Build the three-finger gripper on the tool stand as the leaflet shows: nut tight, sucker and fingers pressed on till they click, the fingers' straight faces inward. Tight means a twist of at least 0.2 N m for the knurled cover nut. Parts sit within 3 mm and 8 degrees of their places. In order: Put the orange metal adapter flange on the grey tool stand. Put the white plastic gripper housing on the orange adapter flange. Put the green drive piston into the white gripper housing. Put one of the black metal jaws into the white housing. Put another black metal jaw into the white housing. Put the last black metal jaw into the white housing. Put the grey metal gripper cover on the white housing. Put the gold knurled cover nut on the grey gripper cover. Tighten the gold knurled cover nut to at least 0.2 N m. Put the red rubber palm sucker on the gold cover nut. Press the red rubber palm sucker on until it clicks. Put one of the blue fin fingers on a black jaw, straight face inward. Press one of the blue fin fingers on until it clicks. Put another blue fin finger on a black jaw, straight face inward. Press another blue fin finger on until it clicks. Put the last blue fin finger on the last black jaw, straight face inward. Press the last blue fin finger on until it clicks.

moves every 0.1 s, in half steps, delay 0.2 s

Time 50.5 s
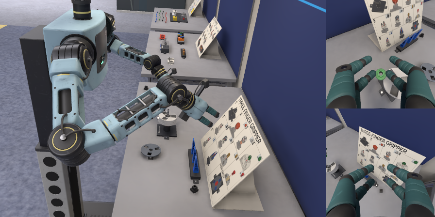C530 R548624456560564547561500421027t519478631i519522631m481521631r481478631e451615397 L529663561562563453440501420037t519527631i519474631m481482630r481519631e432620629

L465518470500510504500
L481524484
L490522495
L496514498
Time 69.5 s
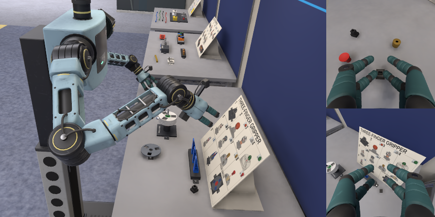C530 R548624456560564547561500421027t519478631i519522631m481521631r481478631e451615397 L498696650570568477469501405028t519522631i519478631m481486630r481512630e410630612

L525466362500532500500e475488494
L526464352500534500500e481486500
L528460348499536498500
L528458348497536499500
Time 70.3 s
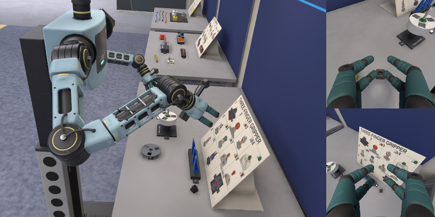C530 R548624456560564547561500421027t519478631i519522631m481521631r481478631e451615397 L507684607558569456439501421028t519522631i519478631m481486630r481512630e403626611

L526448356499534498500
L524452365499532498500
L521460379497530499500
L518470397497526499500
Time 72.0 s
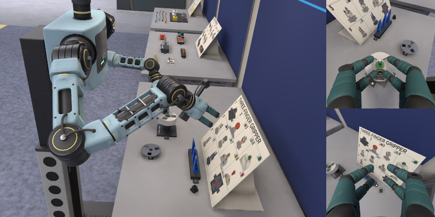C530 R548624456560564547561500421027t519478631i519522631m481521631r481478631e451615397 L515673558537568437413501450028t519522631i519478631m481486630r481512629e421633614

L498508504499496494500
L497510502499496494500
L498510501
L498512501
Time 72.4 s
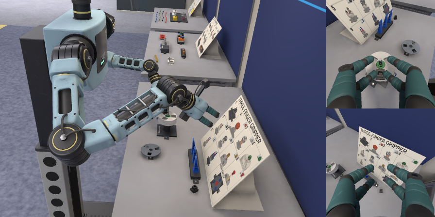C530 R548624456560564547561500421027t519478631i519522631m481521631r481478631e451615397 L516675559540567437414503449028t519522631i519478631m481486630r481512629e420633613

L498512501
L498512501
L498512501
L498510501
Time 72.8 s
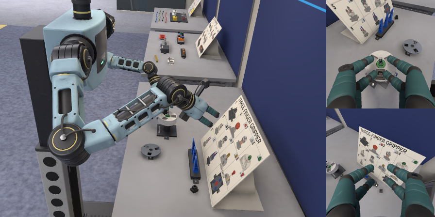C530 R548624456560564547561500421027t519478631i519522631m481521631r481478631e451615397 L516677559541566437415503448028t519522631i519478631m481486630r481512629e419634612

hold
hold
hold
Lm500494500r500506500
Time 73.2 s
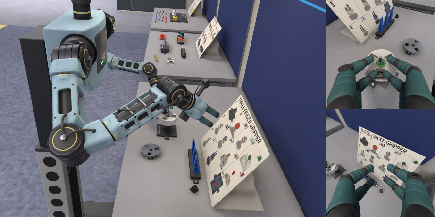C530 R548624456560564547561500421027t519478631i519522631m481521631r481478631e451615397 L516678559541566437415503448028t519522631i519478631m481486630r481512629e419634612

Lm500494499r500506499
hold
Lm500493499r500507499
Lm500495501r500507501
Lr500505502
Lm500499502r500502502
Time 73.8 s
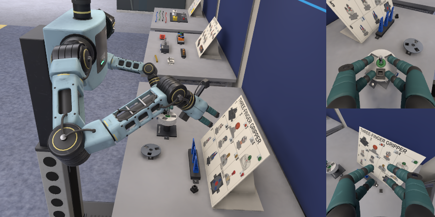C530 R548624456560564547561500421027t519478631i519522631m481521631r481478631e451615397 L516678559541566437415503448028t519522631i519478631m481480629r481518629e419634612

Lr500501502
Lr500500502
Lr500499502
Lr500500502
Lr500501502
Lr500502501
Lr500503500
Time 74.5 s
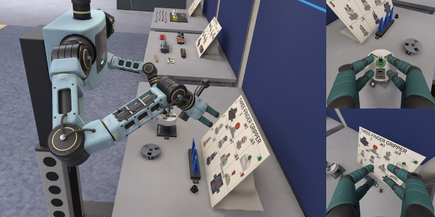C530 R548624456560564547561500421027t519478631i519522631m481521631r481478631e451615397 L516678559541566437415503448028t519522631i519478631m481477631r481521632e419634612

L499496498m500501500r500500499
L499486498
L499474503500498500500r500500499
L501462513500492500500
L507462534500482500500
L515470559500466500500
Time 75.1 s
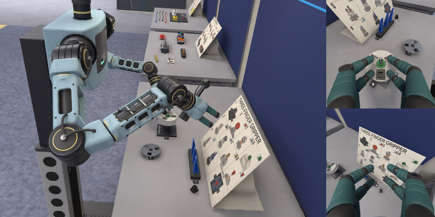C530 R548624456560564547561500421027t519478631i519522631m481521631r481478631e451615397 L516676559541566437415503447028t519522631i519478631m481478631r481521631e419634613

L523482587501452502500
L531490610501438502500
L536498629501428502500
L539504638501422502500
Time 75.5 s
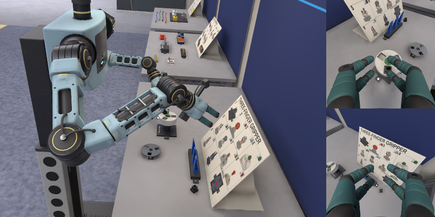C530 R548624456560564547561500421027t519478631i519522631m481521631r481478631e451615397 L518671567551566445425503434028t519522631i519478631m481478631r481522631e415632613

L539508645501422502500
L540512647501422502500
L539514650501422502500
L538516651501424502500
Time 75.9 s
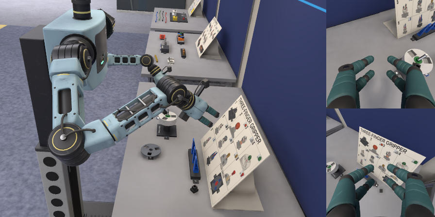C530 R548624456560564547561500421027t519478631i519522631m481521631r481478631e451615397 L525671590568567470458502409028t519522631i519478631m481478631r481522631e412634607

L535516650500424500500
L532518650501424497500
L529520649501422497500
L528522647502420496500
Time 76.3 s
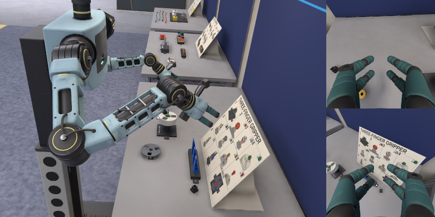C530 R548624456560564547561500421027t519478631i519522631m481521631r481478631e451615397 L532674616573568500500501400028t519522631i519478631m481478631r481522631e417641599

L528522643502420496500e602526455
L525520635504422495500
L521520621504430495500
L520522603502438496500
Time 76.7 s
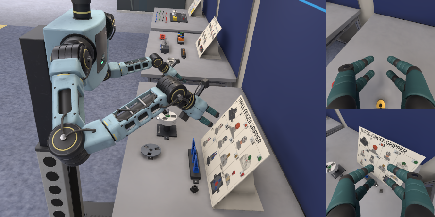C530 R548624456560564547561500421027t519478631i519522631m481521631r481478631e451615397 L537677642567567532543500410028t519522631i519478631m481478631r481522631e431646592

L515528578503450498500
L510534553503464498500
L505536530503478501500
L501530513
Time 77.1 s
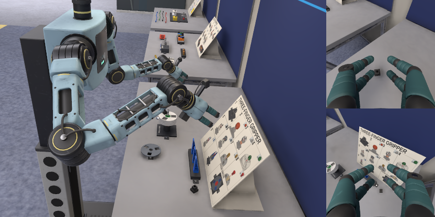C530 R548624456560564547561500421027t519478631i519522631m481521631r481478631e451615397 L541681662552565555573499431028t519522631i519478631m481478631r481522631e448647588

L500522504
hold
L500506500
hold
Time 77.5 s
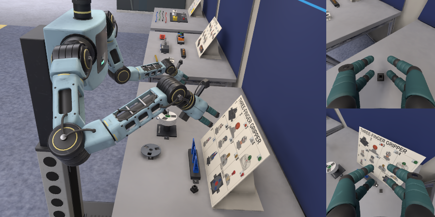C530 R548624456560564547561500421027t519478631i519522631m481521631r481478631e451615397 L541687666547565560579500439028t519522631i519478631m481478631r481522631e454646587

hold
hold
L497502499
L497508499
L497520499
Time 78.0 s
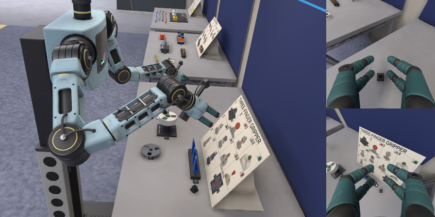C530 R548624456560564547561500421027t519478631i519522631m481521631r481478631e451615397 L541688666546565561579501439028t519522631i519478631m481478631r481522631e454646587

L496530498501500497500
L496536498
L496536498
L497532499e505498504
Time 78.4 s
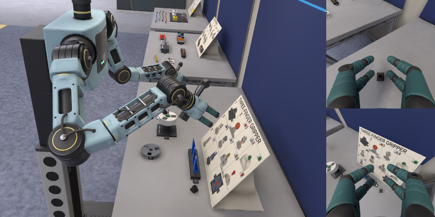C530 R548624456560564547561500421027t519478631i519522631m481521631r481478631e451615397 L541690666547564561579500439028t519522631i519478631m481478631r481522631e455646587

L497528499500498500500e506498506
L497520499
L497512499
hold
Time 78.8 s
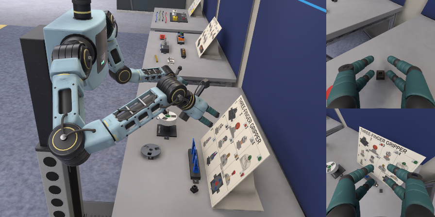C530 R548624456560564547561500421027t519478631i519522631m481521631r481478631e451615397 L541696665547564561579500439028t519522631i519478631m481478631r481522631e455645587

hold
hold
Lm500508500r500493500
Lm500512497r500489498
Lm500512497r500489498
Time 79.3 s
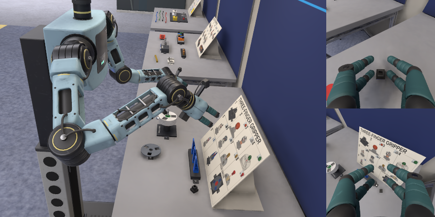C530 R548624456560564547561500421027t519478631i519522631m481521631r481478631e451615397 L541698665547564561580500439028t519522631i519478631m481478631r481522631e455645587

Lm500512496r500488497
Lm500512496r500488496
Lm500512495r500488495
Lr500488495
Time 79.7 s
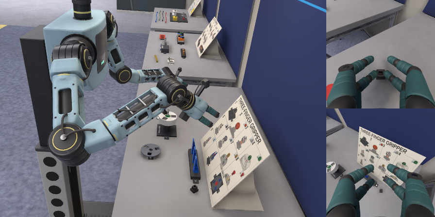C530 R548624456560564547561500421027t519478631i519522631m481521631r481478631e451615397 L541698665547564561580500439028t519522631i519478631m481487630r481514630e455645587

hold
hold
L499490498
L499480494500502500500
L497468476500506500500
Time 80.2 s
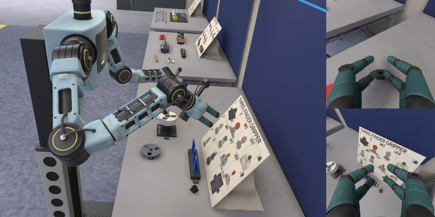C530 R548624456560564547561500421027t519478631i519522631m481521631r481478631e451615397 L541698665547564561580500439028t519522631i519478631m481487630r481513630e455645587

L495462451502512499500
L491458418502518499500
L489458391503524498500
L488458371502530496500e424514451
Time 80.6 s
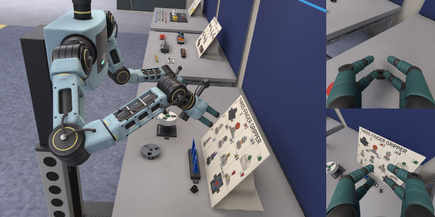C530 R548624456560564547561500421027t519478631i519522631m481521631r481478631e451615397 L541694662548564560578500437028t519522631i519478631m481487630r481513630e452647585

L487458362501532497500e419508454
L487458358499534498500e422504459
L487458355500536500500e428498460
L487458355500536500500e433496461
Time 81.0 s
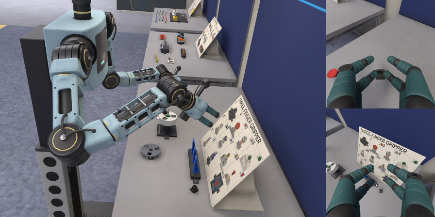C530 R548624456560564547561500421027t519478631i519522631m481521631r481478631e451615397 L539686642558562553567500426028t519522631i519478631m481487630r481513630e440649577

L488458356500534500500e440492464
L488458356499534498500
L490456355499534498500
L490456355499534498500
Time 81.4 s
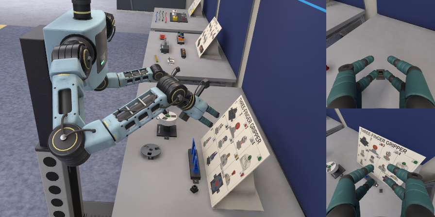C530 R548624456560564547561500421027t519478631i519522631m481521631r481478631e451615397 L538679617567562541551501414028t519522631i519478631m481487630r481513630e429649569

L488456356501534497500e459486472
L484460357501534497500e458486479
L479464357499534498500e458488508
L471474363498536501500e459490518
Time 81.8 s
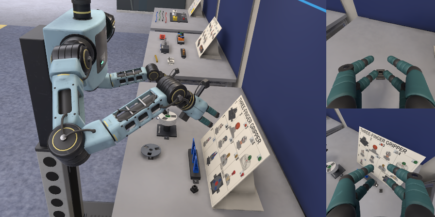C530 R548624455560564547561500421027t519478631i519522631m481521631r481478631e451615397 L536672593574562527534501406028t519522631i519478631m481487630r481513630e421646563

L464482371497536502500e462490519
L462496387498532504500e466488510
L465506406498528504500e471490506
L474520432498522504500
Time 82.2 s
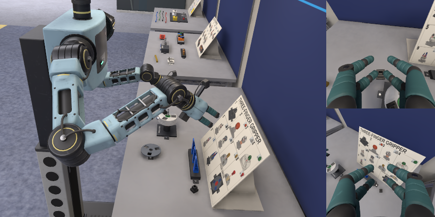C530 R548624455560564547561500421027t519478631i519522631m481521631r481478631e451615397 L532667569578562513515501401028t519522631i519478631m481487630r481513630e414644563

L480532456499516503500
L488532477
L493526493
L497516499
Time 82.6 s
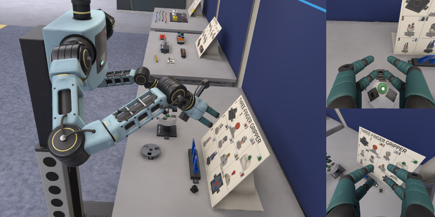C530 R548624455560564547561501421027t519478631i519522631m481521631r481478631e451615397 L528669555577563502502501400028t519522631i519478631m481487630r481513630e410643564

hold
hold
hold
L497500502
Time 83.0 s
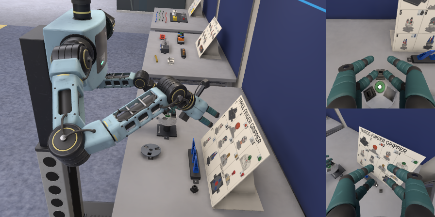C530 R548624455560564547561500421027t519478631i519522631m481521631r481478631e451616397 L527673554577564501500501400028t519522631i519478631m481487630r481513630e409642564

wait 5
L499500503
hold
hold
hold
L498500504
L498502504497500499500
L499506506496500498500
L499508506495502496500
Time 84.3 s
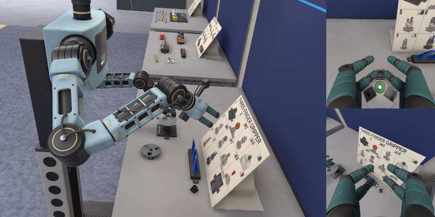C530 R548624455560564547561500421027t519478631i519522631m481521631r481478631e451615397 L527673554577564501500501400028t519522631i519478631m481487630r481513630e409642564

L499510506
L499510503
L499512503
L498510501
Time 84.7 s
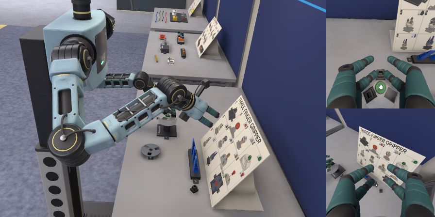C530 R548624455560564547561500421027t519478631i519522631m481521631r481478631e451615397 L527674554578562499500498400028t519522631i519478631m481487630r481513630e409642566

L498510501
L497512502
L499512503
L498508504
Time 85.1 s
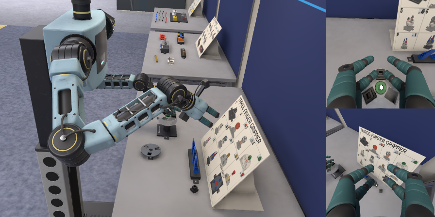C530 R548624455560564547561500421027t519478631i519522631m481521631r481478631e451615397 L527676554578562498499498400028t519522631i519478631m481487630r481514630e409642566

hold
hold
hold
Lm500493500r500507500
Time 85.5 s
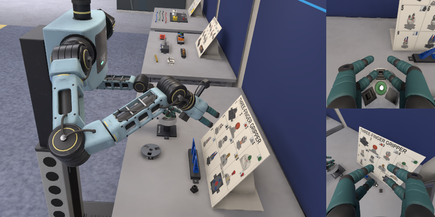C530 R548624455560564547561501421027t519478631i519522631m481521631r481478631e451616397 L528678555578562498499498400028t519522631i519478631m481487630r481514630e409642566

Lm500494499r500506499
Lr500506498
L498500501m500493499r500507499
Lm500494501r500505501
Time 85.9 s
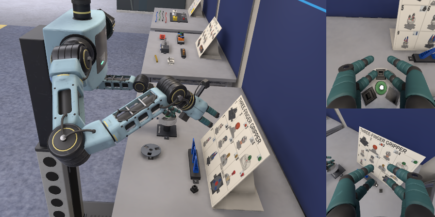C530 R548624455560564547561500421027t519478631i519522631m481521631r481478631e451615397 L527678555578562498499498400028t519522631i519478631m481484629r481517630e409642566

Lm500496502r500503502
hold
hold
hold
